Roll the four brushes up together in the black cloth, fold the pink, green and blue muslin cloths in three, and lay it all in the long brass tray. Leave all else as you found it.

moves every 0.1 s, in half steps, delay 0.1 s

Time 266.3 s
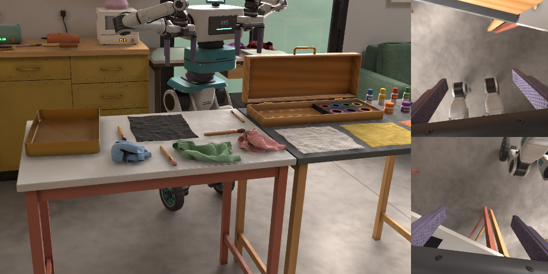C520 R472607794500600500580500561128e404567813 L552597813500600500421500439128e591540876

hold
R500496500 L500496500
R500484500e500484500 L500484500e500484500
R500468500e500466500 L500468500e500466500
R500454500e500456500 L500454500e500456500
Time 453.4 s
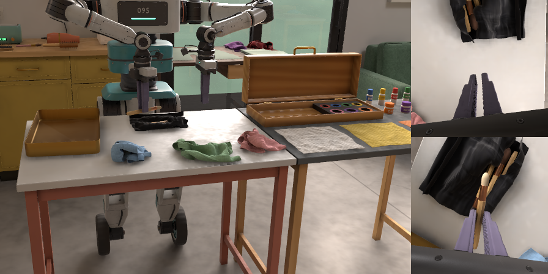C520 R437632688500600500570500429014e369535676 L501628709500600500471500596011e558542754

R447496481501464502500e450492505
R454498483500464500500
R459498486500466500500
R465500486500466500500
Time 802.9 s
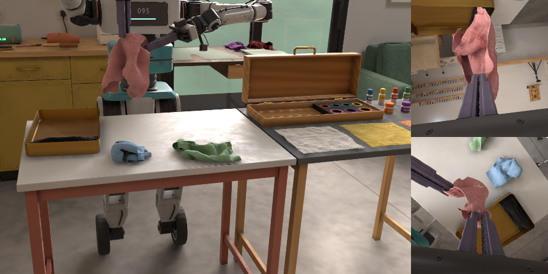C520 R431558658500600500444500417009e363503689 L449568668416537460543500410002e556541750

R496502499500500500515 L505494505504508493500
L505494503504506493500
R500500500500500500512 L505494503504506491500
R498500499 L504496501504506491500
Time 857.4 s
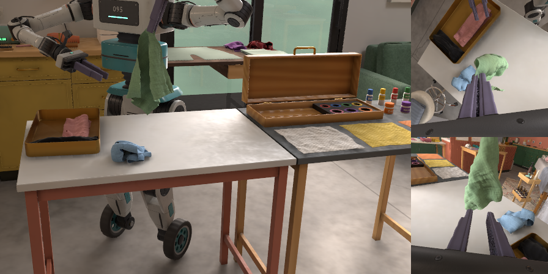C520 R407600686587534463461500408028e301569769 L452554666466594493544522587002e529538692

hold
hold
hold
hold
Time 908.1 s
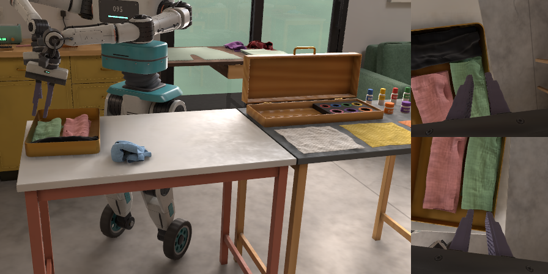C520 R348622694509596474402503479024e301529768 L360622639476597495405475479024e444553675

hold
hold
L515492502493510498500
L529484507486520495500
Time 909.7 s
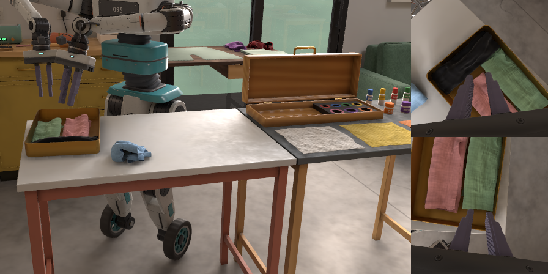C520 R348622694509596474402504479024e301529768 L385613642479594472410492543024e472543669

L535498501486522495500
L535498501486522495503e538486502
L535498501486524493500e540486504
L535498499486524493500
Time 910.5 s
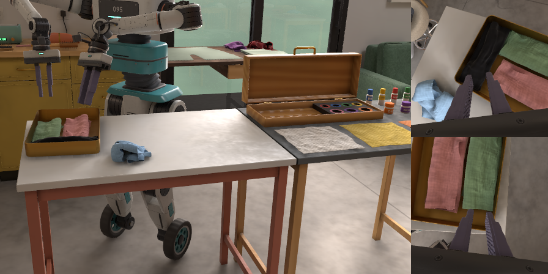C520 R348622694509596474402504479024e301529768 L400613642482589458428517568027e486540670

L536506495483518482500
L538508494482516480500
L539510492482516480500
L537512492482518480500
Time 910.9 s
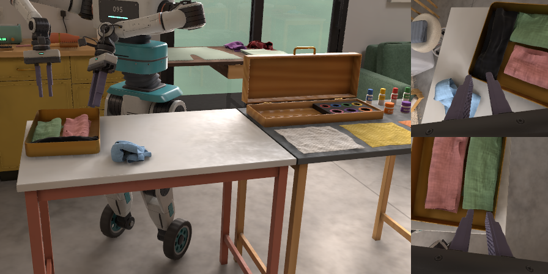C520 R348622694509596474402504479024e301529768 L408615640488585448442537573027e489539670

L539512492482518480500
L541514489482518480500e511496503
L540516487480518480500
L538516488481518482500
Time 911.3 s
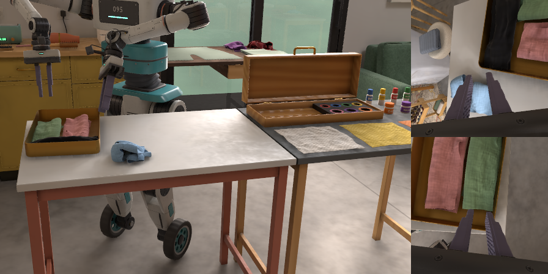C520 R348622694509596474402504479024e301529768 L418618637493577436462557573027e492539671

L540518487483518482500
L541520485482518480500
L541522485482516480500
L540522485482516480500
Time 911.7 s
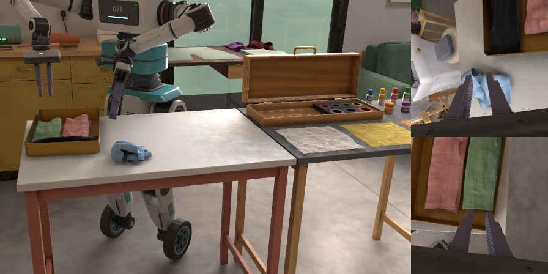C520 R348622694509596474402504479024e301529768 L426622635494569428478569569027e496542672

L540524485482518480500e529528507
Re500500500 L541524483480518480500e539540513
Re500500500 L543526482481518482500e539542514
L539526483483516482500e533534514
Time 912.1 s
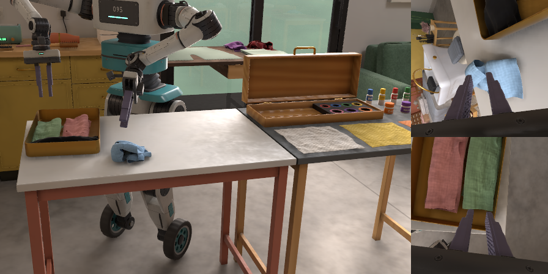C520 R348622694509596474402504479024e301529768 L435628631493559420498580560027e503549674

L524516489491510488500e523520510
L507504496497504497500
hold
hold
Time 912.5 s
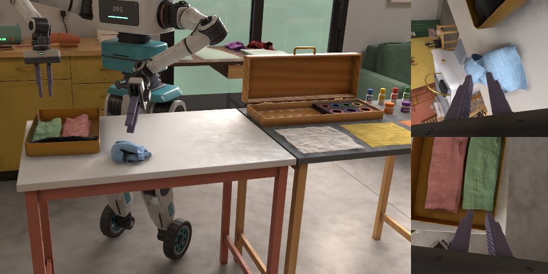C520 R348622694509596474402504479024e301529768 L438630629492556418505583556027e506552676

L508506492498512501500e536506517
L518510481496526501500e570506537
L521510478497532503500e582508551
L517510479497532503500e574506551
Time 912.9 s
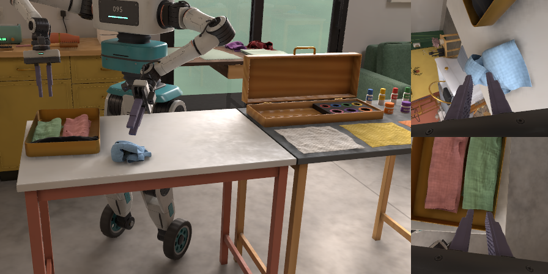C520 R348622694509596474402504479024e301529768 L441632626476554419514584552027e518553682

L513510480496532501500e560508548
L510510483496532501500e549506543
L509510485496532501500
L507510486496532501500
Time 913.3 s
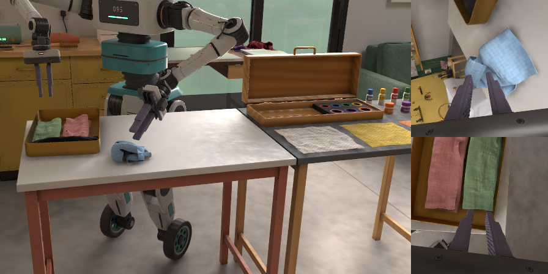C520 R348622694509596474402504479024e301529768 L443634622459552425524586546027e529554691

L503510489495526497500
L500512492497520495500
L495512491494518493500
L495512489492518494500
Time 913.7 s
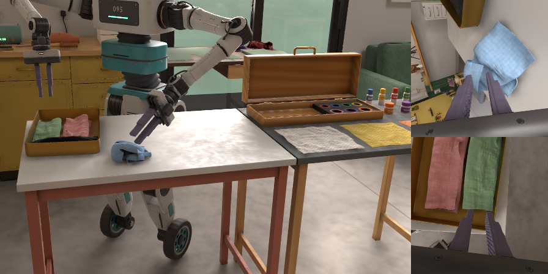C520 R348622694509596474402504479024e301529768 L443636620448551431535586537027e530554693

L491510490494516493500
L489510490494516493500
L483510492492518494500
L484512494494516493500
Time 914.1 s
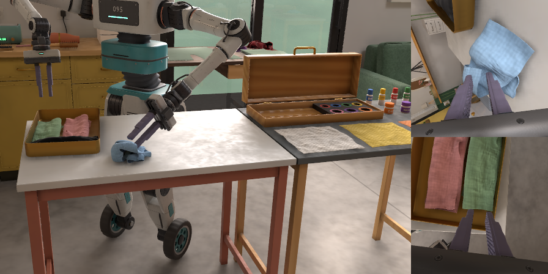C520 R348622694509596474402504479024e301529768 L441638618442550436543586527027e529556692

L491506496497508495500
L498500499498502499500
hold
hold
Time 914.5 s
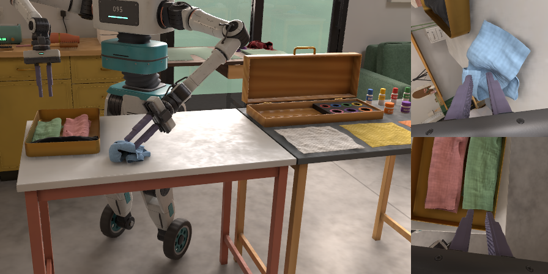C520 R348622694509596474402504479024e301529768 L440639617441550437546585524027e528557691

hold
hold
hold
L499498498
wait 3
L495502497
L490504494
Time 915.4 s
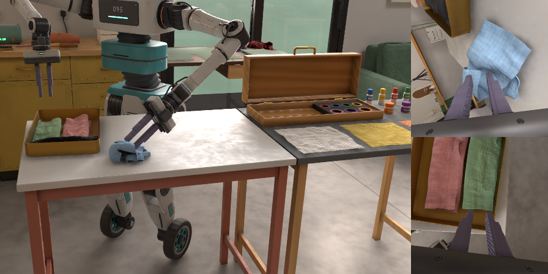C520 R348622694509596474402504479024e301529768 L440639617441550437546585524027e528557691

L487504491
L487504489
L484502488
L482502486
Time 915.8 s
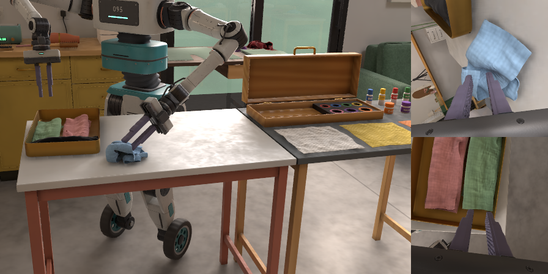C520 R348622694509596474402504479024e301529768 L437640615441550437546585524027e525558688

L484500486
L486500487
L492502494
hold
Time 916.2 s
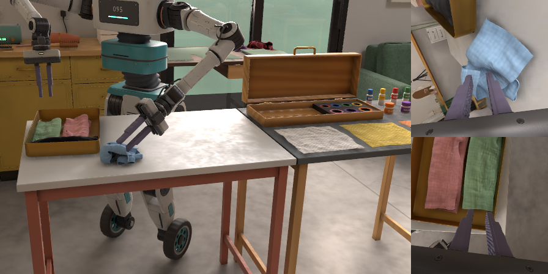C520 R348622694509596474402504479024e301529768 L433640612441550437546585524027e522558686

hold
L500500500500500500494
hold
hold
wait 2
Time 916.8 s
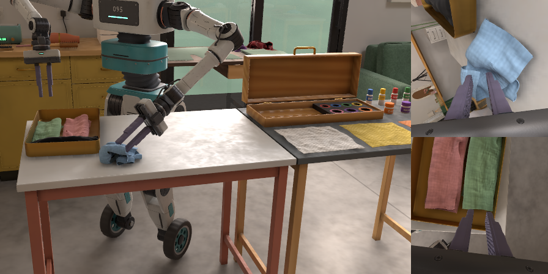C520 R348622694509596474402504479024e301529768 L433640612441550437546585524021e522558686

hold
L500500500500500500493
hold
L500500500500500500494
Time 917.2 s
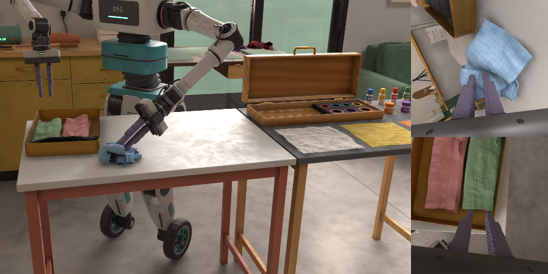C520 R348622694509596474402504479024e301529768 L433640612441550437546585524006e522558686

L500502500
L500502500500500500494
L500502500
hold
